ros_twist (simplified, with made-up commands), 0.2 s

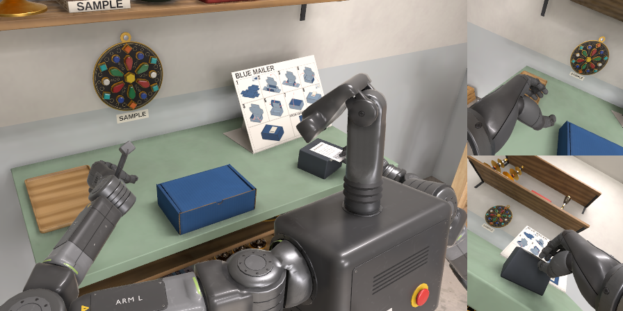R 480 -446 878, 90 24 -37, 36 10 93, 6, tips 15 35 124, 21 55 126, 4 57 125, -12 57 122, -28 58 109. L 574 263 985, 52 -68 -52, -83 -55 -11, 50, tips 15 -14 124, 21 -80 125, 4 -79 126, -12 -80 121, -28 -82 110. Base. Camera -316 526 1569, 72 -48 -51, -54 -84 4

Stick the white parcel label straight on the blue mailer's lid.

right_twist: {linear: {x: 0.000, y: 0.000, z: 0.000}, angular: {x: 0.00, y: 0.00, z: 0.00}}
right_gripper: {position: 0.000}
right_thumb: {thumb_x: 0.000, thumb_y: 0.017, thumb_z: 0.000}
right_index: {index_x: 0.000, index_y: -0.008, index_z: 0.001}
right_middle: {middle_x: 0.000, middle_y: -0.016, middle_z: 0.000}
right_ring: {ring_x: 0.000, ring_y: -0.016, ring_z: 0.000}
right_little: {little_x: 0.004, little_y: -0.014, little_z: 0.000}
left_twist: {linear: {x: 0.000, y: 0.000, z: 0.000}, angular: {x: 0.00, y: 0.00, z: 0.00}}
left_gripper: {position: 0.050}
left_thumb: {thumb_x: 0.000, thumb_y: 0.000, thumb_z: 0.000}
left_index: {index_x: 0.000, index_y: 0.000, index_z: 0.000}
left_middle: {middle_x: 0.000, middle_y: 0.000, middle_z: 0.000}
left_ring: {ring_x: 0.000, ring_y: 0.000, ring_z: 0.000}
left_little: {little_x: 0.000, little_y: 0.000, little_z: 0.000}
cmd_vel: {linear: {x: 0.000, y: 0.000}, angular: {z: 0.00}}
